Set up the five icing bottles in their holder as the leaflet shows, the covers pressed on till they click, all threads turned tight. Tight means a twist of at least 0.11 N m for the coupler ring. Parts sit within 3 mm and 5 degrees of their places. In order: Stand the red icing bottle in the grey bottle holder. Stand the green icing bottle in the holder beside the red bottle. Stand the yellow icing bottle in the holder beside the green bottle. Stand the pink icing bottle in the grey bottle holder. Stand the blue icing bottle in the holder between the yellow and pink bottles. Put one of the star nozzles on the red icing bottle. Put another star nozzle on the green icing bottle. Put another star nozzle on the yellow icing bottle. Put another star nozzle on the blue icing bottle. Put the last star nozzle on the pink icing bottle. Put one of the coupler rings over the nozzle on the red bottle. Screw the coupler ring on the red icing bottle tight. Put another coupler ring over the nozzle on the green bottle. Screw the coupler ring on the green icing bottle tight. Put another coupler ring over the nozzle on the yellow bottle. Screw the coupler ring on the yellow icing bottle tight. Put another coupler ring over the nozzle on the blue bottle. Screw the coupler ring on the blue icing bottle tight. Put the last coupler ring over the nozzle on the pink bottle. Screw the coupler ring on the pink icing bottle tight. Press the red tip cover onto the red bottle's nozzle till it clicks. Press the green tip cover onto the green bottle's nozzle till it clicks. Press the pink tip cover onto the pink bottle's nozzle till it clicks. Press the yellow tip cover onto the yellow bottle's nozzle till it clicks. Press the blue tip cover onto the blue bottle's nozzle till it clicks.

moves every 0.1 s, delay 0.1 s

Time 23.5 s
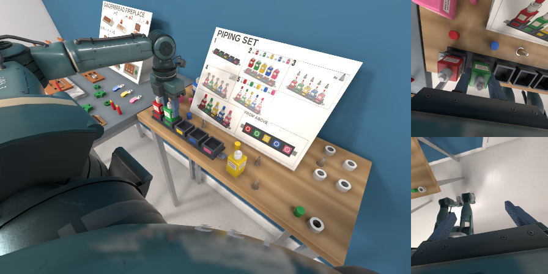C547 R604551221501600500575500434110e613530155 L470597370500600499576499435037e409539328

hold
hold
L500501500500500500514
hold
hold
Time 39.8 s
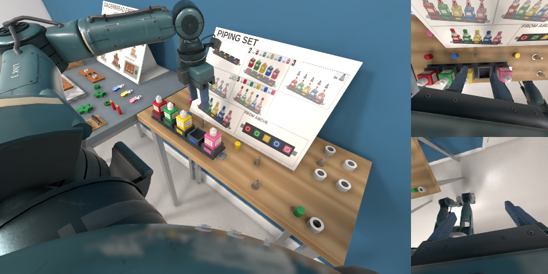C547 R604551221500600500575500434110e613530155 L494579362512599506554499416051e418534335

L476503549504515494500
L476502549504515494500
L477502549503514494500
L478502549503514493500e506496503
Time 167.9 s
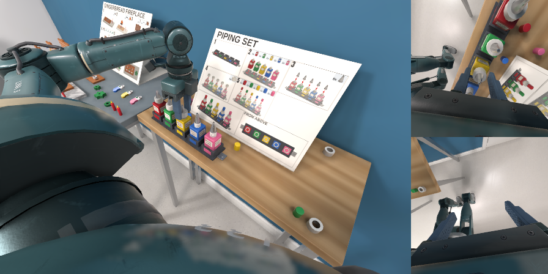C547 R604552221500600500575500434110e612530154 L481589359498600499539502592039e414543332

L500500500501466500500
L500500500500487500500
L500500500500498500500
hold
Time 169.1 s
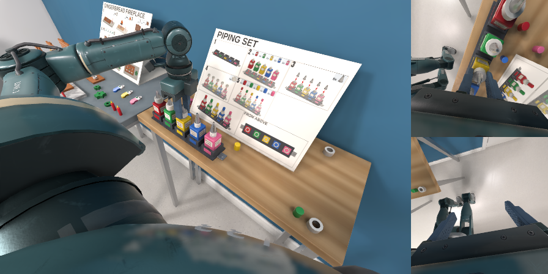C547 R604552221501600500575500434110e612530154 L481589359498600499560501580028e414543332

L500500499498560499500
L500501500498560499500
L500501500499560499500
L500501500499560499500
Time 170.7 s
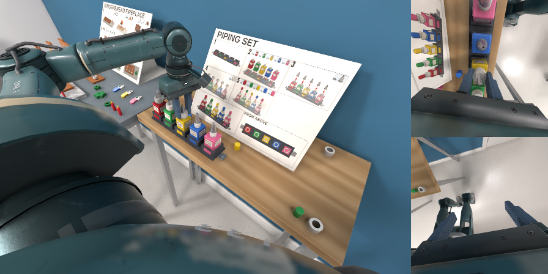C547 R604552221500600500575500434110e612530154 L481589359499600498417498444028e414543332

L500501500499560499500
L500501500498560499500
L500500499499560499500
L500500499499561499500
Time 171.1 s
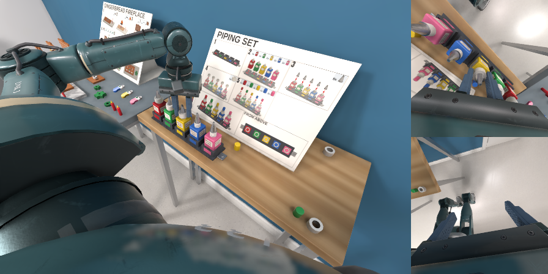C547 R604552221501600500575500434110e612530154 L481589359498600498404499527028e414543332

L500500500499557499500e498497500
L500500500498536499500
L500500500499514499500
hold
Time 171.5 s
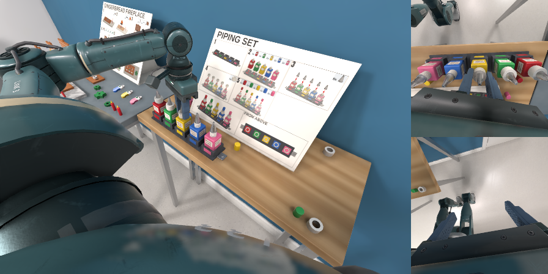C547 R604552221500600500575500434110e612530154 L481590359498600499447500585028e414543332

hold
L500500499500478500512
L500500499500456501500
L500500500501445501500
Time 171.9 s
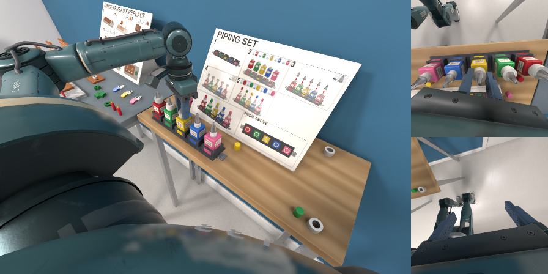C547 R604552221501600500575500434110e612530154 L481590359498600499440500580028e414543332

L501500500501445500500
L500500500501445500500
L500500500501445501500
L500500500501445501500
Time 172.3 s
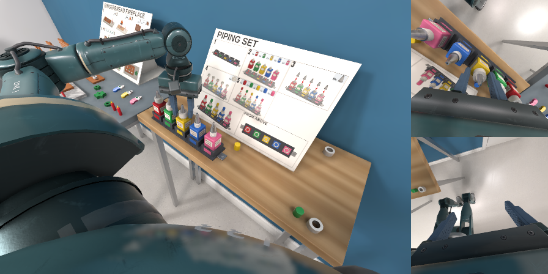C547 R604552221500600500575500434110e612530154 L481590359499600498401499514040e413543331

L500500500501445501500
L500500500502446501500
L500500501502446501500
L500500500501445501500
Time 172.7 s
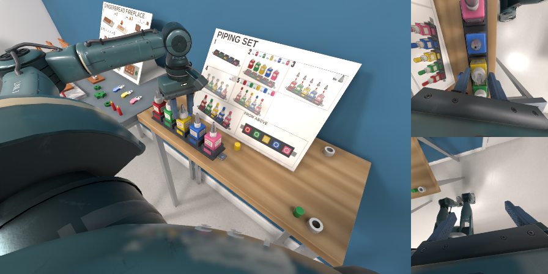C547 R604552221501600500575500434110e612530154 L481590359499600499421498439040e413543331

L500500500501445500500e500497501
L500501500501445500500
L500500500501445501500
L500500500501445501500
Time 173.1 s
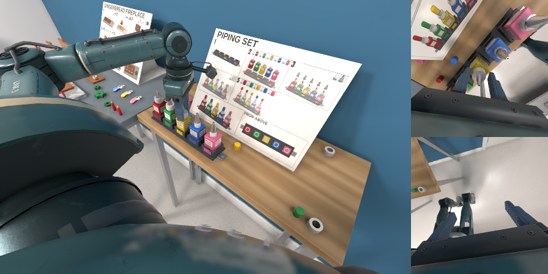C547 R604552221500600500575500434110e612530154 L481590359499600500487499401040e413543331

L500500500501449501500
L500500500501467500500
L500500500500487500500
hold
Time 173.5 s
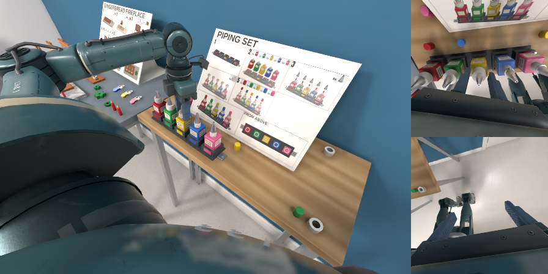C547 R604552221500600500575500434110e612530154 L481590359498600499552500414040e414543332

hold
L500500500500512500485
L500500500500525500500
L500500500499540500500
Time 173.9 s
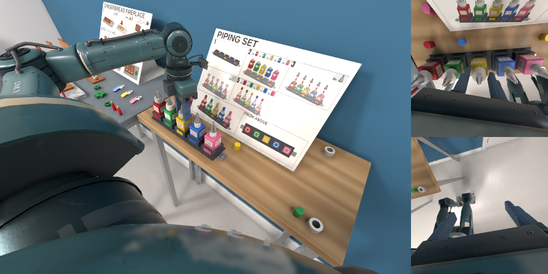C547 R604552221501600500575500434110e612530155 L481590359498600499549500413037e414543332

L500500500499551499500
L500500500498557499500
L500500499498558499496
L501500499499558500500
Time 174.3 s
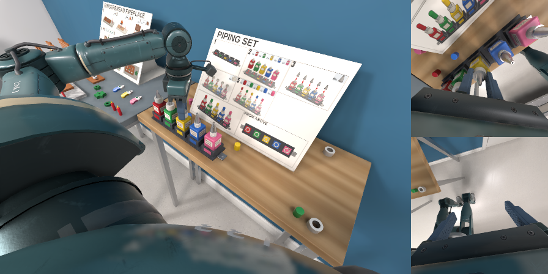C547 R604552221501600500575500434110e612530154 L481590360498600500483499402028e414543331

L501500499499558500500
L500500499498559500500e500498501
L500500499497559500500
L500500499498558500500
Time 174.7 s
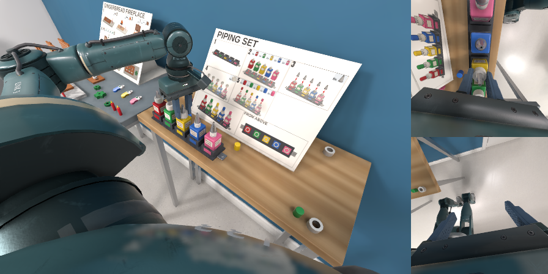C547 R604552221500600500575500434110e612530154 L481590360498600500415499447028e414543332

L499500499498558500505
L499500500499559499500
L499500500499555500500
L500500500499536500500
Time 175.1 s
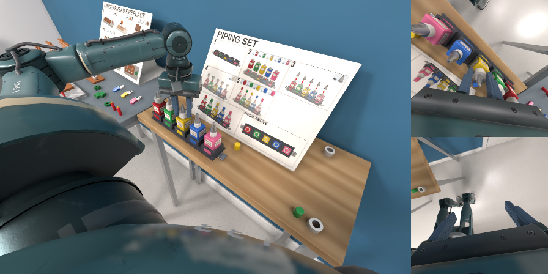C547 R604552221500600500575500434110e612530154 L481590359499600499404499527029e413543331

L500500500
hold
hold
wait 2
L500500500500501500514
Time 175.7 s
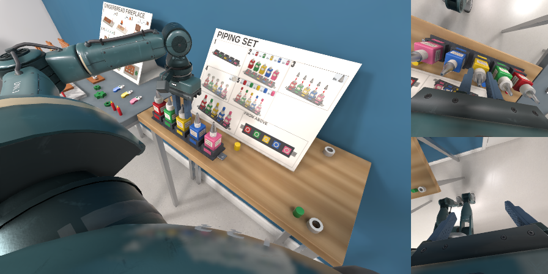C547 R604552221501600500575500434110e612530154 L481590359499600499417499555028e413543331

hold
hold
hold
hold
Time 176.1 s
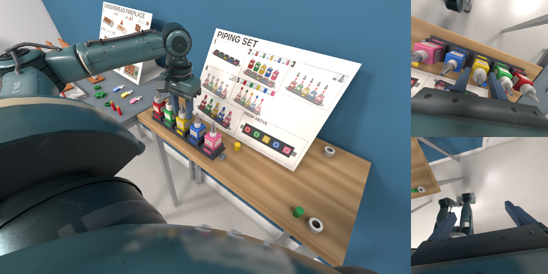C547 R604552221500600500575500434110e612530154 L481590359499600499417499556042e413543331

hold
L501492500
L501476500500502501500
L506463495500505501500
L514457487499509501500e516495512
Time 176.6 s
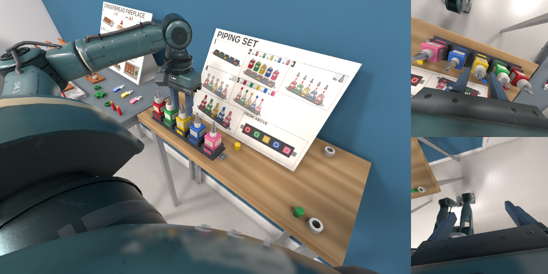C547 R604552221501600500575500434110e612530154 L482583359498600499418499558042e414543332

L524464477498512501500e524495516
L534478468498514501500
L539494462498514502500
Re500500500 L541503460498514502500e537498517
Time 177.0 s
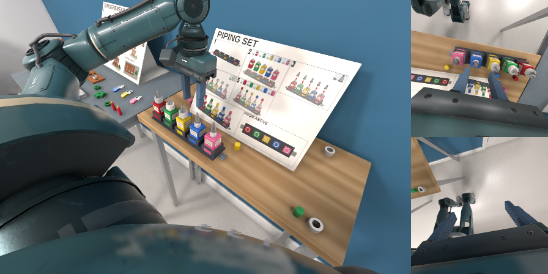C547 R604552221501600500575500434110e612530155 L493571349496600498430499571042e423542338

L540507460498513501500e538490515
Re500500500 L540507460498513501500e540487513
L541508460498514501500e545488511
L541508460499514501500e548489509
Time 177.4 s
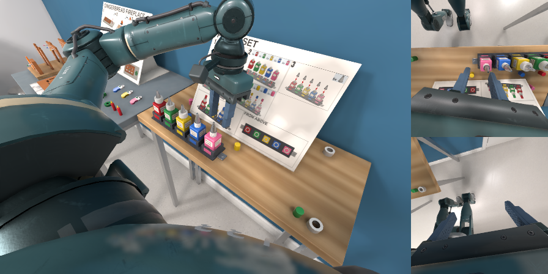C547 R604552221501600500575500434110e612531155 L510574332493600496445499584042e440539345

L541508460499513501500e553488505
L540508460499513501500e554494502
L541508460498514501500e559498497
L541508460498514502500e559500493
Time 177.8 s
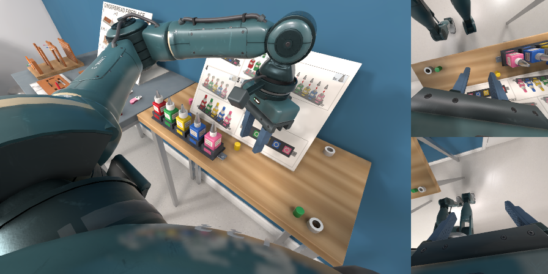C547 R604552221501600500575500434110e612531155 L527577315490599497463499593042e462535347

L541508461499513502500
L540508461499513501500
L539510461499514501500
L539514462500514501500
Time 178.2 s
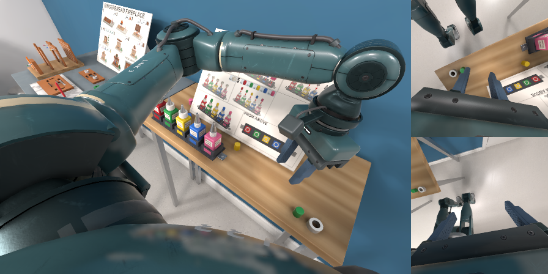C547 R604552221501600500575500434110e612531155 L544580299486599498482500598042e487535342

L536522465500513501500
L532532469500513501500e539512475
L523537478500511501500
L514538487500508501500
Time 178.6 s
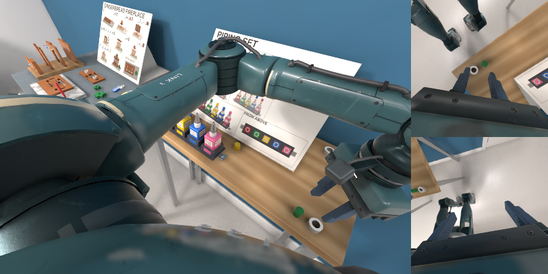C547 R604552221501600500575500434110e612531155 L559591285483599501501499600042e507539331

L506529495499504500500
L501514499
hold
hold
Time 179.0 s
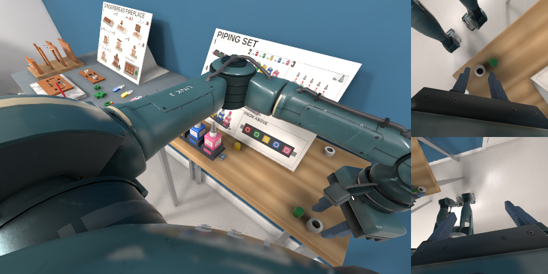C547 R604552221501600500575500434110e612531155 L561601283483598501507500600042e512545328

hold
L500509501
L500518502
L499520502
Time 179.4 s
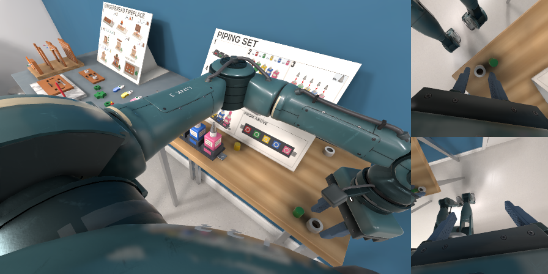C547 R604552221501600500575500434110e612531155 L561603283483598501507500600042e511546328

L500515501
L500508500
L500503500
hold
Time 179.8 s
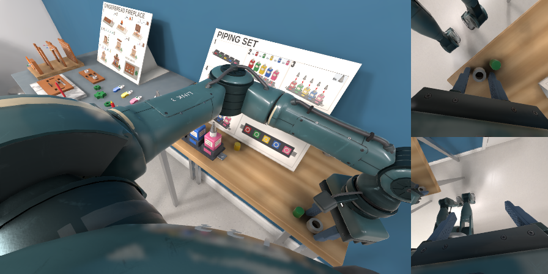C547 R604552221500600500575500434110e612531155 L561608283483598501506500600042e511549328

hold
L500500500500500500481
hold
hold
hold
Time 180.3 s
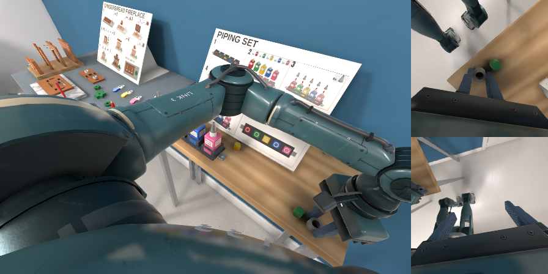C547 R604552221501600500575500434110e612531155 L561608283483599501506500600028e511549328

hold
L500500500500500500493
L499492501500498500504
L498477501500496500500
L493463506500492500500
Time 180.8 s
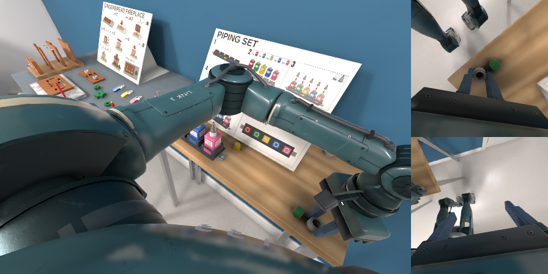C547 R604552221500600500575500434110e612531155 L561606284483599501505500600028e511549328

L486455514500487500500e484474515
L476460524500484501500
L468471532500484501500
L462480537500484501500
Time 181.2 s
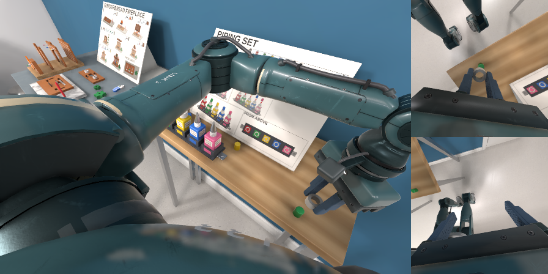C547 R604552221500600500575500434110e612530155 L553589290483599498486500599028e504540334

L460486539500483500500
L460488540500483501500
L460489540500484501500e444495516
L461488539500484501500e445493511
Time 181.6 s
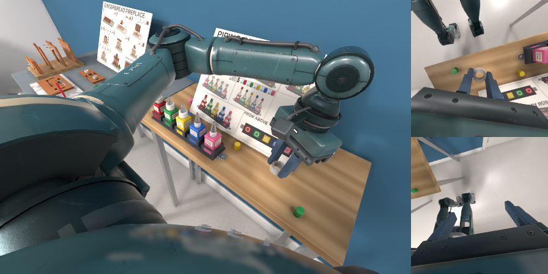C547 R604552221500600500575500434110e612531155 L537583307484599493462500593028e482538344

L460488540501484500500e443495507
L460489540500484501500e446496502
L460489540500484501500
L461489540500484501500
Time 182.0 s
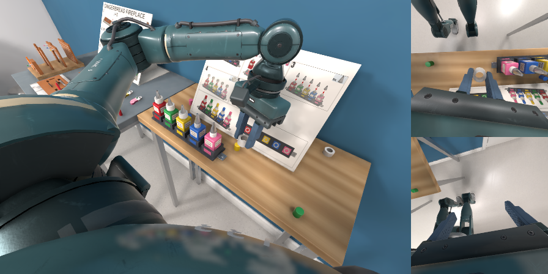C547 R604552221500600500575500434110e612530154 L520578323486599490442500581028e459536347

L461488539500484500500
L460490540501484500500
L460493540501483501500
L465500535500486501500
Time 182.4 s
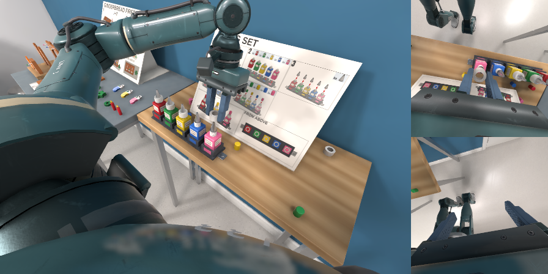C547 R604552221500600500575500434110e613530155 L503573340489599487424500565028e438536344

L473509527500491501500e475500490
L483511516500495500500e484499493
L493506507501498500500e493501497
hold
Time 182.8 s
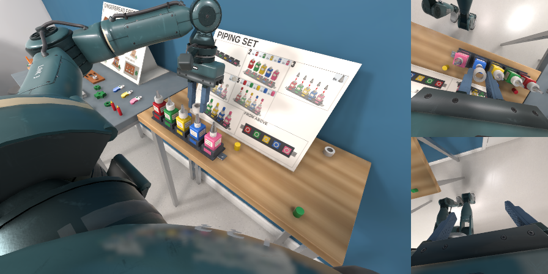C547 R604552221501600500575500434110e612531155 L493576349491598485416501555028e427537340

hold
hold
L501510499
L501520498
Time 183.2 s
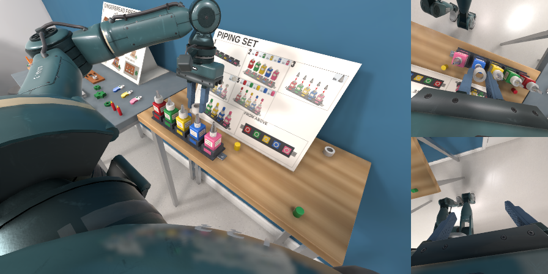C547 R604552221500600500575500434110e612531155 L493577349491599486417500555028e427537340

L501522499
L500519500
L500514500
L500511500
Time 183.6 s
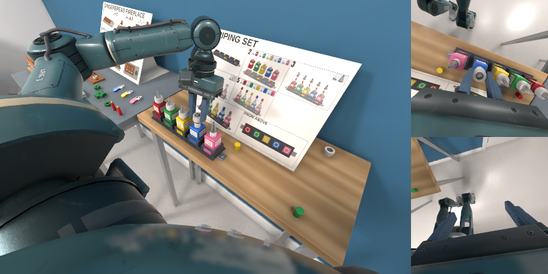C547 R604552221501600500575500434110e612531155 L493586349490598486417500555028e426539339

L500506500
hold
hold
L500501500499500500513
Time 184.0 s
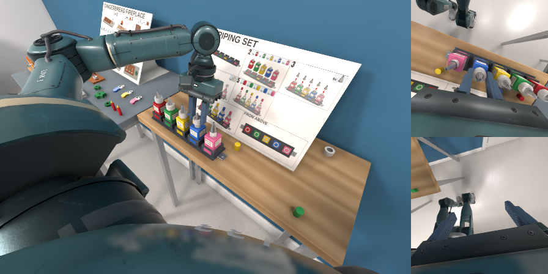C547 R604552221501600500575500434110e612531155 L493587349491599486417500555028e426540339

L500500500500500500500
L501500500502500499500
L500499500505500497500
L500500501507500495500
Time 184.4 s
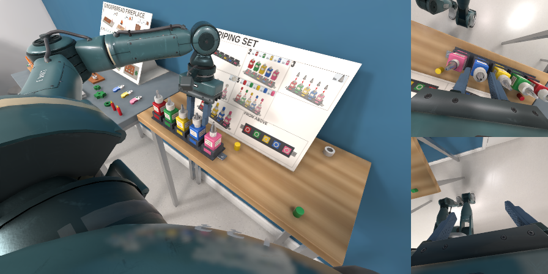C547 R604552221500600500575500434110e612531155 L493587349492599488417500555041e426540339

L500501501508500494500
L500501501507500495500
L500500500505500497500
L500500500503500498500
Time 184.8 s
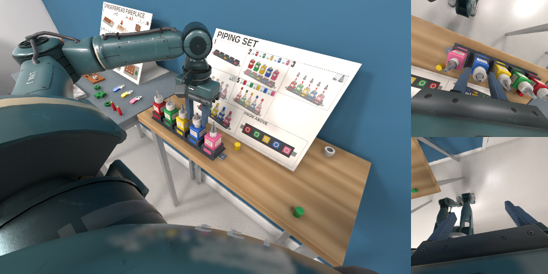C547 R604552221500600500575500434110e612531155 L493587349499600498417500555041e421540337

hold
hold
L499500500500476500497
L499500499500452500497
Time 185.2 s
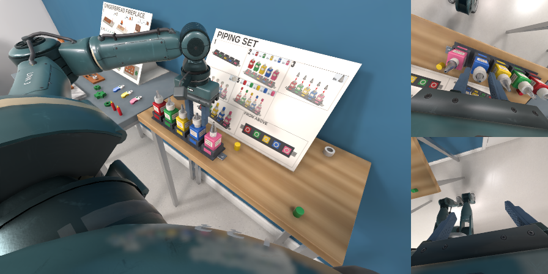C547 R604552221501600500575500434110e612531155 L493587349500600500415500553040e420540336

L499500499500441500500
L500500500500441500500e500498501
L500500500500440500500
L500500500500440500500
